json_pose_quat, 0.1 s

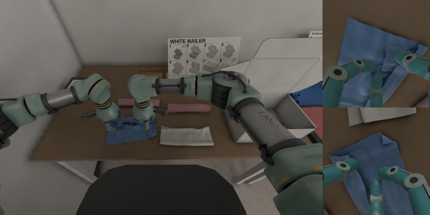R 472 76 58, 0 0 -100, -73 69 0, 25, tips 0 -39 146, 10 6 147, -10 6 146. L 466 224 58, 0 0 -100, 52 86 -1, 26, tips 0 39 147, 10 -6 147, -11 -6 146. Base. Head 0 50. Camera 104 2 625, 64 0 -77, 0 -100 0
{"right": {"position": [0.472, 0.076, 0.058], "rotation": [0.002, 0.395, -0.919, -0.002], "gripper": 0.025, "thumb": [0.000, -0.039, 0.146], "index": [0.010, 0.006, 0.147], "middle": [-0.010, 0.006, 0.146]}, "left": {"position": [0.466, 0.224, 0.058], "rotation": [0.001, -0.269, -0.963, 0.003], "gripper": 0.026, "thumb": [0.000, 0.039, 0.147], "index": [0.010, -0.006, 0.147], "middle": [-0.011, -0.006, 0.146]}, "base": [0.000, 0.000, 0.000], "head": [0.001, 0.872]}

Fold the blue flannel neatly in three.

{"right": {"position": [0.465, 0.075, 0.059], "rotation": [0.000, 0.481, -0.877, -0.001], "gripper": 0.026, "index": [0.011, 0.006, 0.146]}, "left": {"position": [0.455, 0.226, 0.060], "rotation": [0.002, -0.352, -0.936, -0.001], "index": [0.011, -0.007, 0.147], "middle": [-0.010, -0.006, 0.146]}}
